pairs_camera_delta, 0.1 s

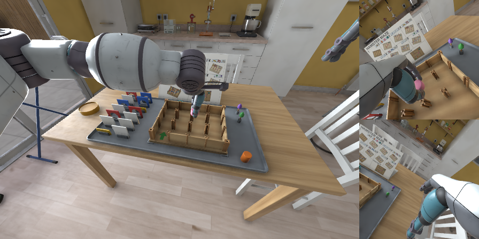R 449 -150 330, 0 74 67, 21 -66 73, 119, tips 21 -14 152, 30 130 154, 6 130 155. L 75 -40 573, 0 75 66, -20 65 -73, 29, tips 22 -34 153, 30 -83 154, 5 -85 154. Base. Head 12 42. Camera 477, 0 -74 -67

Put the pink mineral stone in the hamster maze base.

R: position x=-1 y=+0 z=+0 rotation rx=+0.1 ry=+0.0 rz=+0.0 | L: position x=+22 y=+7 z=+1 rotation rx=+0.2 ry=+0.2 rz=-0.1 grip=-15 thumb thumb_x=+1 thumb_y=-9 thumb_z=-2 index index_x=+0 index_y=+7 index_z=-2 middle middle_x=+0 middle_y=+2 middle_z=-1 | base forward=+0 left=+0 turn_left=+0.0
